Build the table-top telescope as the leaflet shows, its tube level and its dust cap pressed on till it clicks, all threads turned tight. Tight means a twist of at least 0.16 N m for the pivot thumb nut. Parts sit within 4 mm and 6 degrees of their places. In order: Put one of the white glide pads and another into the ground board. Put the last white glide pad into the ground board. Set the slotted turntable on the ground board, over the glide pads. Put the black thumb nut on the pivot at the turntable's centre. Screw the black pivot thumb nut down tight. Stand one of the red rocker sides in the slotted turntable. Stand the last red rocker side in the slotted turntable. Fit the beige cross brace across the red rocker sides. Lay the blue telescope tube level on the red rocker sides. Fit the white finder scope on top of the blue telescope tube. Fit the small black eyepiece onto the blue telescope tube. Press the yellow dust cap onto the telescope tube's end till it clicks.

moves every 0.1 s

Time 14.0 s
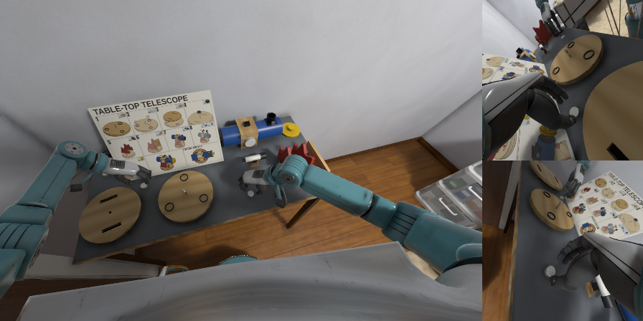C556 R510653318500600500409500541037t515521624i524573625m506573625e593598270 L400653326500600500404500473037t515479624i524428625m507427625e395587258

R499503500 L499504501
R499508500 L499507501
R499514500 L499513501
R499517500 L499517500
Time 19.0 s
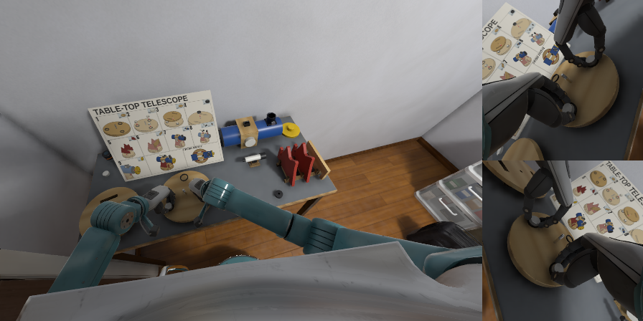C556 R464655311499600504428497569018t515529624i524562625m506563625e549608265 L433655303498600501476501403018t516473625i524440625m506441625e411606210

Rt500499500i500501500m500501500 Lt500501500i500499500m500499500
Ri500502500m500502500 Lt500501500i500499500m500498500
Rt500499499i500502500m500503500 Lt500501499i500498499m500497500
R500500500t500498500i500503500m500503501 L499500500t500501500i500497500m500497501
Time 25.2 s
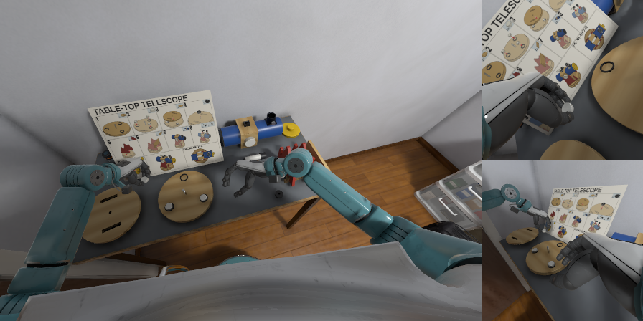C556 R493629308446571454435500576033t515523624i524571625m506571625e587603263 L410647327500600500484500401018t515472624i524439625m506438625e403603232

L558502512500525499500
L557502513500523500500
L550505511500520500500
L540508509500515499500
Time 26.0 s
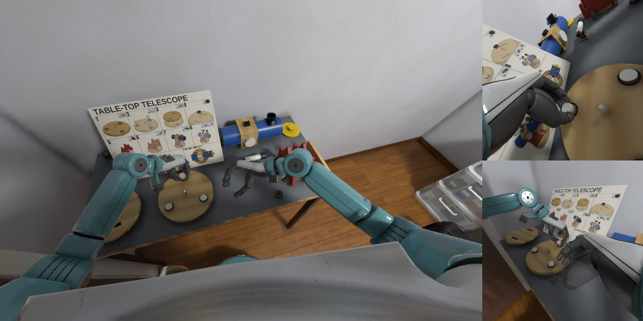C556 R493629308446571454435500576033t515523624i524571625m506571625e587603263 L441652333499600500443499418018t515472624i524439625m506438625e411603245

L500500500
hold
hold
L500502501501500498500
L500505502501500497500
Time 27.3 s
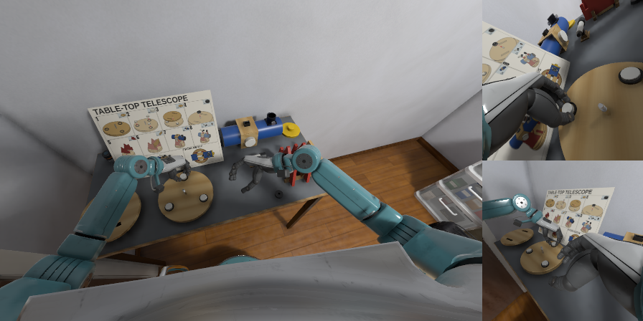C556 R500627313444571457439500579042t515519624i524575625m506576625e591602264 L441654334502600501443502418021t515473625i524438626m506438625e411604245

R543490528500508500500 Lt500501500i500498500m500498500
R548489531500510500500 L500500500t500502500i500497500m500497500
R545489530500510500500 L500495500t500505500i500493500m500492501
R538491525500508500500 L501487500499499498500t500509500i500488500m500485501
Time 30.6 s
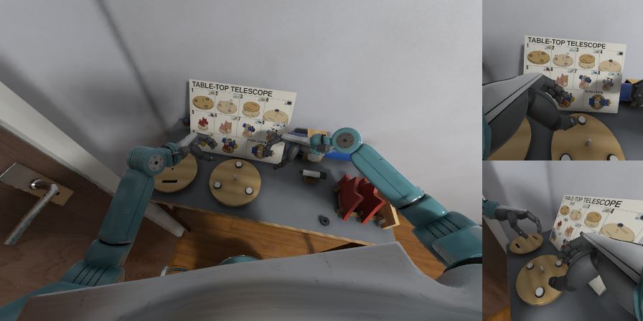C556 R525621330437571467454500589042t515518624i524576625m506576625e605593261 L475621339570570509513500401042t515482625i524424626m506424625e425609245

B500497560
B500497551
B500498542
B500499531
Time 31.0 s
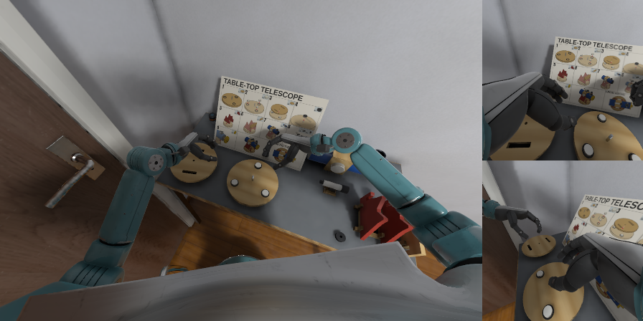C556 R525621330437571467454500589042t515518624i524576625m506576625e604593262 L475621339570570509513500401042t515482625i524424626m506424625e425609244

B500499518
B500500506
hold
hold
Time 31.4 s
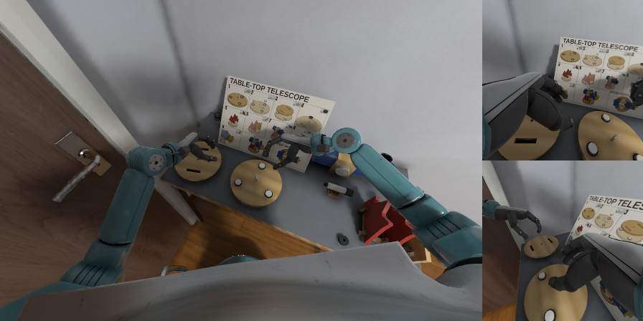C556 R525621330437571467454500589042t515518624i524576625m506576625e604593263 L475621339570571509513500401042t515482625i524424626m506424625e425609243

hold
R501500499 L499500500
R505502496 L496503499501501502500
R510503491 L490506498502502506500
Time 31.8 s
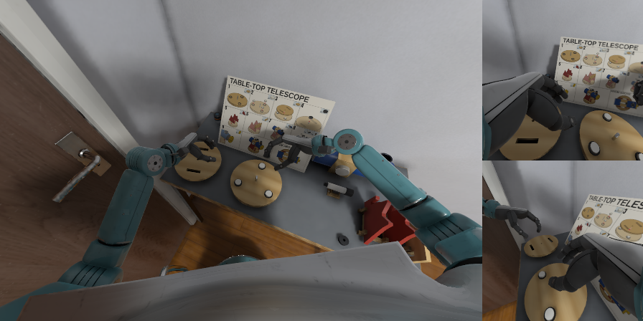C556 R527622329437571467454500589042t515518624i524576625m506576625e605593262 L474622339569572509512501401042t515482625i524424626m506424625e424608243

R519506482 L481512496504503512500
R529510474 L474516495506505517500
R537512467 L470519494508506521500
R542514462500500499500 L470522493509507524500
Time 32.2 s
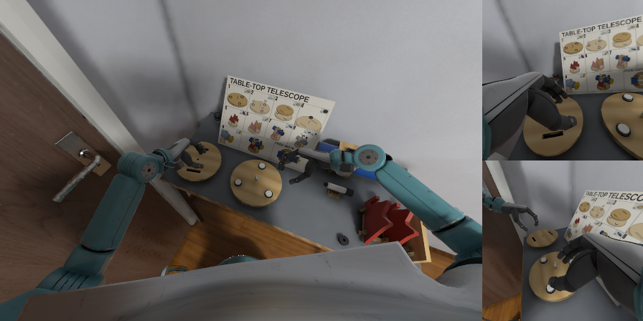C556 R540626317437571468454500589042t515518624i524576625m506576625e614589250 L462630337548587513503513401042t515482625i524424626m506424625e416607240

R544515460503500493500 L471525493508508525500
R543514459506500487500 L474527494508507525500
R542514459509499483500e521464457 L480531495508506523500
R541515458510499480500e513467454 L487533496507506519500
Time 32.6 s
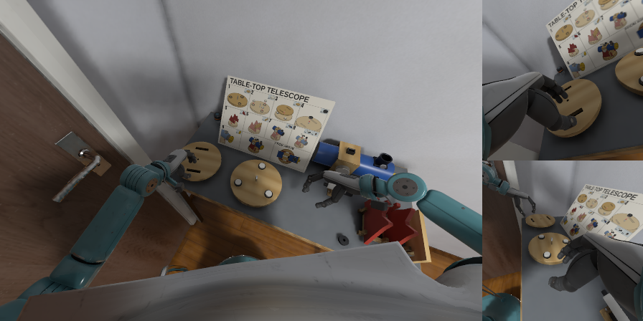C556 R560632300453585477454499589042t515518624i524576625m506576625e625575232 L450643334517596521486523404042t515482625i524424626m506424625e410606235

R541517458510500478500e504472450 L493526498504504512500
R541518459510500478500e494479446 L498518499502501505500
R541520459511500478500e479490438 L500508499
R539523461510500479500e463505436 L500502499500500500500
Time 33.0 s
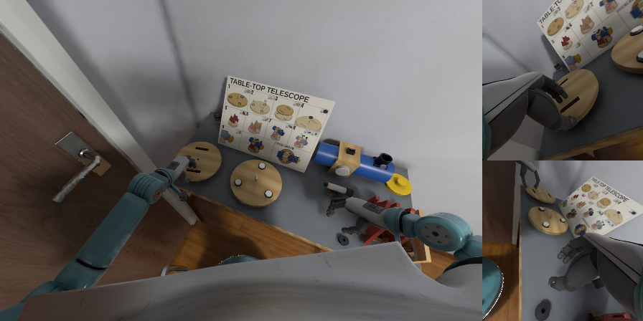C556 R578641283483598492454499589042t515518624i524576625m506576625e622566208 L449649334510597523482525405042t515482625i524424626m506424625e411607233

R532527467508500482500e456515447 L500500500
R524530475506500487500e465512464
R513525486504500492500
R505518494501500496500
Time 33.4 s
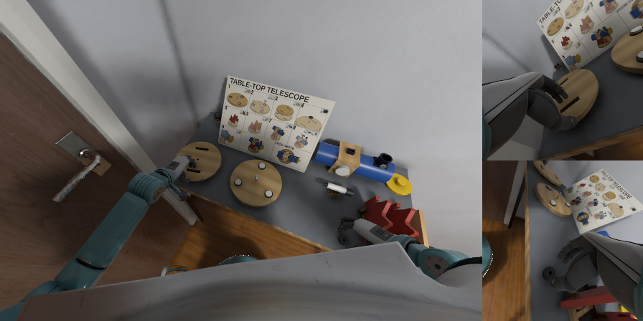C556 R588652275499600500454500589042t515518624i524576625m506576625e608570192 L449649334510597523482524405042t515482625i524424626m506424625e411606233

R501509499
hold
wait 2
Lt500503501i499496501m500505498
Lt500512501i497486501m499520487
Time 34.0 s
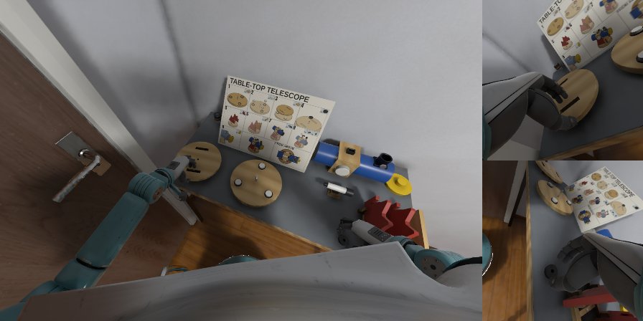C556 R588653274500600500454500589042t515518624i524576625m506576625e608571192 L449649334510597523482524405043t515483625i524423626m506426625e411606233

Lt500522500i495479500m499527471
Lt500525498i495476497m500524457
Lt500519497i494484497m501512469
hold
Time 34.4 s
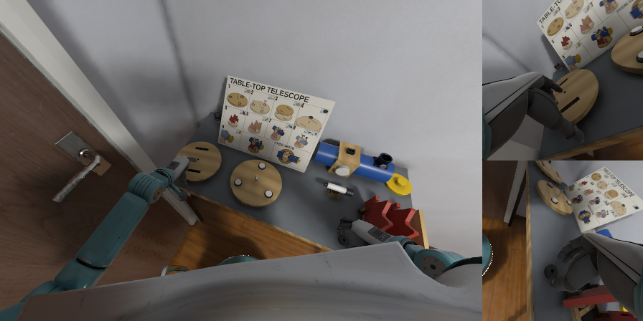C556 R588653275500600500454500589042t515518624i524576625m506576625e608571192 L449649334510597523482524405068t515509624i517396624m505456582e411606233

Lt500503499m501501494
Lm500500495
Lt500493501i500503501
Lt500488502i500508502
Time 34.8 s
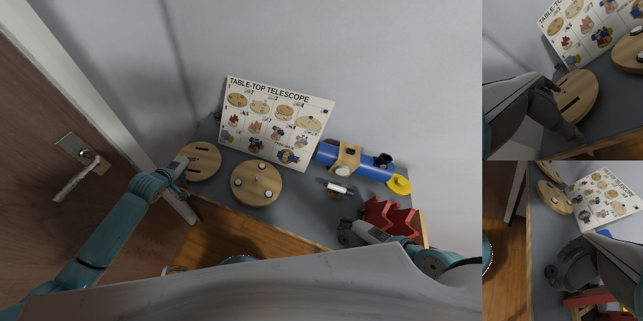C556 R588653275500600500454500589042t515518624i524576625m506576625e608571192 L449649334510597523482524405069t515510623i515395624m506457575e411606233

Lt500486500i500511501
Lt500488495i500513499
Lt500489490i500511493
Lt501489484i500512486
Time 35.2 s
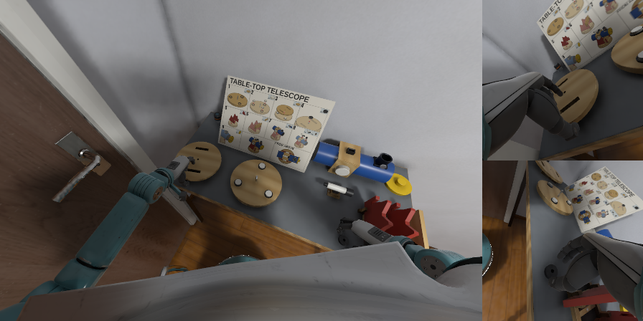C556 R588653275500600500454500589042t515518624i524576625m506576625e608571192 L449649334510597523482524405043t515492620i515412623m506457575e411606233

Lt501490487i501511485
Lt500495492i501505491
Lt500497497i501503496
Li500502498
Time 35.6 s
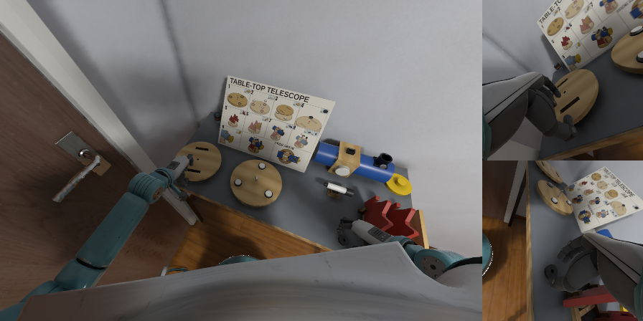C556 R588653275500600500454500589042t515518624i524576625m506576625e608571192 L449649334510597523482524405029t516483607i516422609m506457575e411606233

Lt500497499i500504498m500500498
Lt500499500i500501500m500500499
hold
Lm500500501
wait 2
L500504500
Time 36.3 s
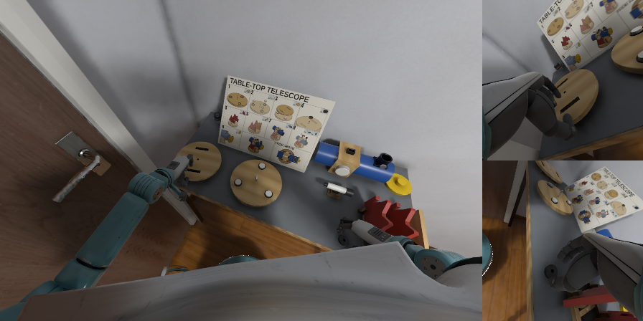C556 R588653275500600500454500589042t515518624i524576625m506576625e608571192 L449649334510597523482524405026t516481607i516425608m506457574e411606233

L500509500
L500515500
L500519499
L500517499
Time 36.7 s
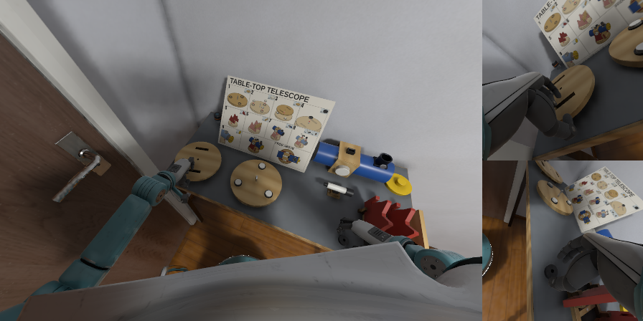C556 R588653274500600500454500589042t515518624i524576625m506576625e608571192 L449655334510597523482524405026t516481607i516425608m506457574e413607233

L500513500
L500509500
L500506500
hold
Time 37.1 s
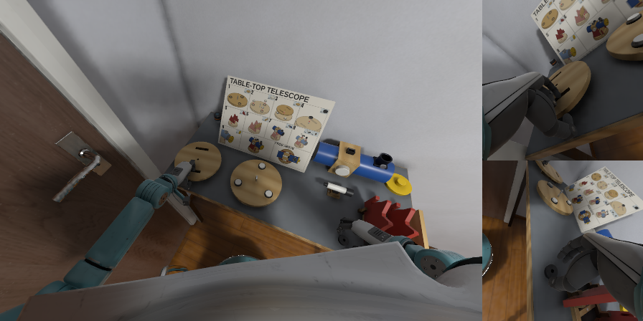C556 R588653275500600500454500589042t515518624i524576625m506576625e608571192 L449659334510597524482525405026t516481607i516425607m506457574e414607233

hold
Lt500497500i500502501
Lt501492500i501508501
Lt501490500i501509501
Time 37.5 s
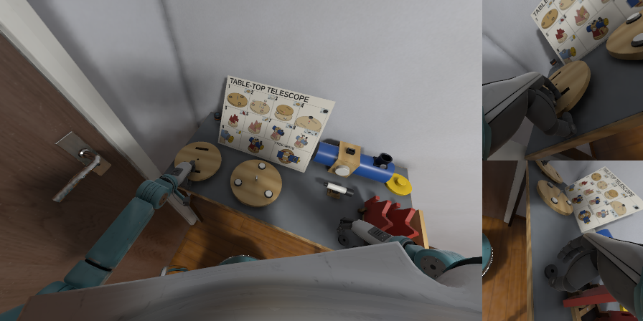C556 R588653275500600500454500589042t515518624i524576625m506576625e608571192 L449659334510597524482525405019t517477607i517428608m506457574e414607233

Lt500497499i500503499m500500499
Lt500492496i501509495m500500497
Lt501485494i503516492
Lt501484494i503517493m500500497
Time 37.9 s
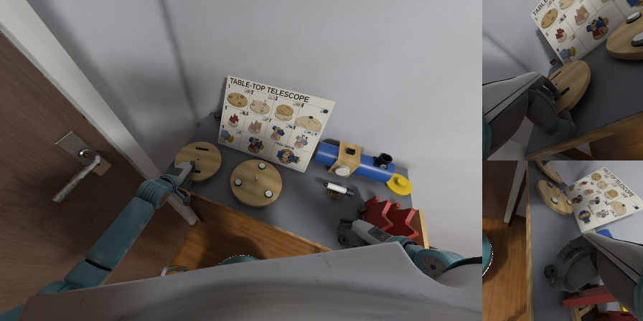C556 R588653275500600500454500589042t515518624i524576625m506576625e608571192 L449659334510597524482525405017t517474606i517429606m506457572e414607233

L500499499t502482493i504519492m500500497
L500495500500500500500m500500497
L500490500504500498500i503519492m500500497
L500486500509500497500t501482493m500500497
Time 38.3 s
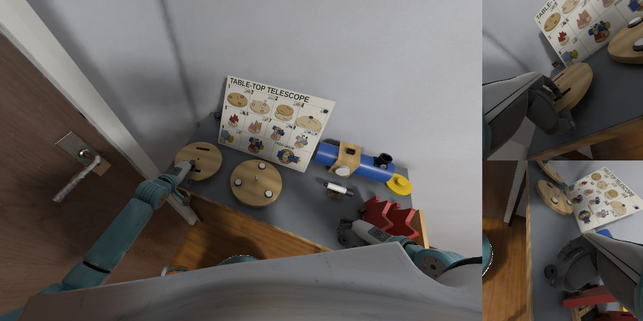C556 R588653274500600500454500589042t515518624i524576625m506576625e608571192 L449657334511596526483527405016t518474606i519429608m506456568e413607232

L499485500511500496500
L501485500511500496500i502521488m501500497
L510488497508501497500t501486496i503522486
L521491493504502498500
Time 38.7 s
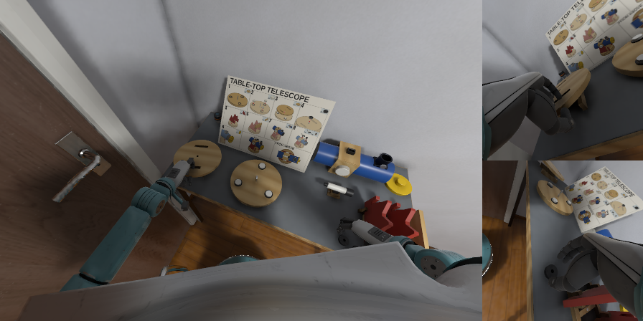C556 R588653274500600500454500589042t515518624i524576625m506576625e608571192 L452651333516591539484541410014t518471604i516428610m507456564e414608226

R500501500 L530491490501503499500m500499498
L537491487500504500500
R500500500 L541490485500506500500
L542489483500506500500
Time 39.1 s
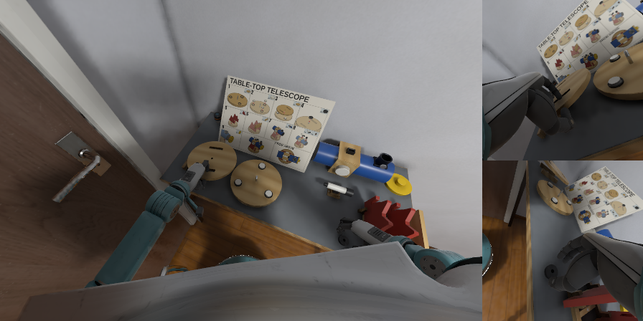C556 R588653275500600500454500589042t515518624i524576625m506576625e608571192 L468647328519591537478541412014t518471604i516428610m507455563e421610224

L543489483500506500500
L543490483500506499500
L543492483500506499500t500487498
L543493483500506500500
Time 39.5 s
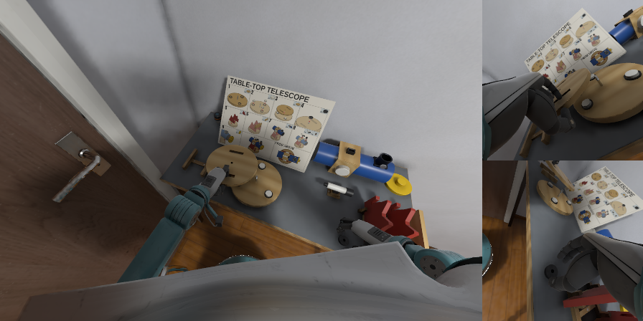C556 R588653275500600500454500589042t515518624i524576625m506576625e608571192 L487643320522591535470540413014t518471604i516428610m507455563e430612221

L542494483500506500500
L539495483500506499500
L533497486500504499500
L526498489500503500500i505522485
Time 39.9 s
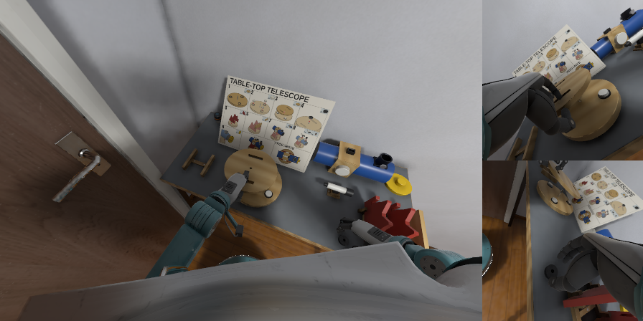C556 R588653275500600500454500589042t515518624i524576625m506576625e608571192 L503642314525591532464540415015t518472605i516428610m507455563e440613219

L518498492500502500500
L511499495
L505500498
hold
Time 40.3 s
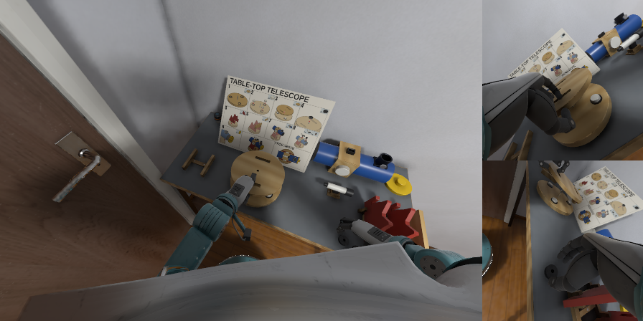C556 R588653275500600500454500589042t515518624i524576625m506576625e608571192 L507642312525592531463539416015t518472605i517429610m507455563e444613218

hold
L500502500502500499500
L499506499503500499500
L499510498503500499500
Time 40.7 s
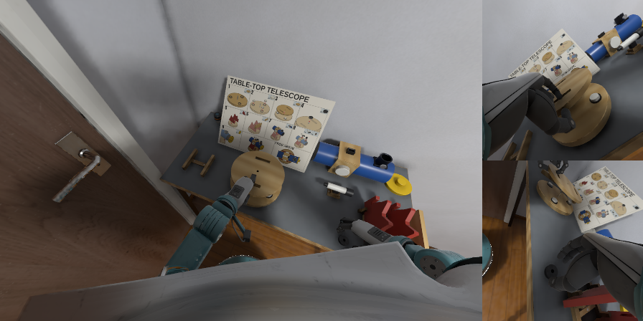C556 R588653275500600500454500589042t515518624i524576625m506576625e608571192 L507644312526591533463541417015t518472605i517429610m507455563e443613217

L499512498504500498500i504522484
L499512498504500498500
L499509498503500499500
hold
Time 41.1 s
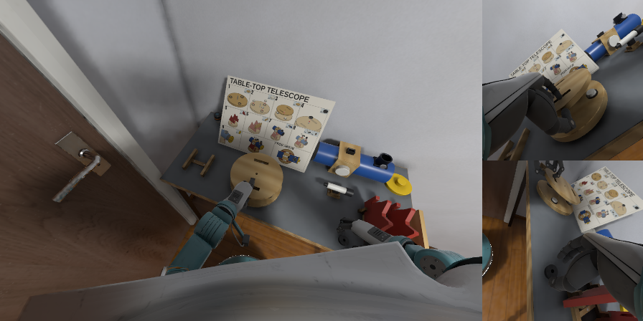C556 R588653275500600500454500589042t515518624i524576625m506576625e608571192 L507648311528589537464545418015t518472605i516429610m507455563e443612215

L500501500
hold
hold
Lt499486497
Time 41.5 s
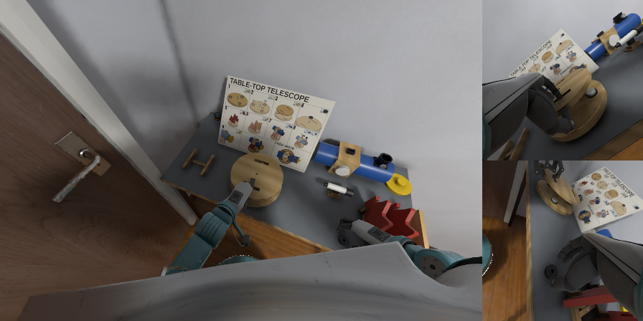C556 R588653275500600500454500589042t515518624i524576625m506576625e608571192 L507649311527589537464545418015t518472605i517429610m507455563e443612215

hold
hold
L500500500500501500500
hold
